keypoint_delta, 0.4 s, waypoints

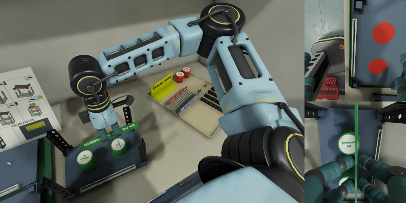R -133 394 241, 0 100 1, 46 1 -89, 0, tips 19 -6 130, 19 8 131, -19 8 131, -19 -6 131. L -485 386 -114, 7 100 4, -49 0 87, 112, tips 19 66 131, 19 -66 131, -19 -66 131, -19 66 131. Base. Head -39 46. Camera 1442, 0 72 69, 100 0 0

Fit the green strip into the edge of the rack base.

R478598416499501498497500497t500510495i500485493m500483491r500515492 L500500500 B500500500
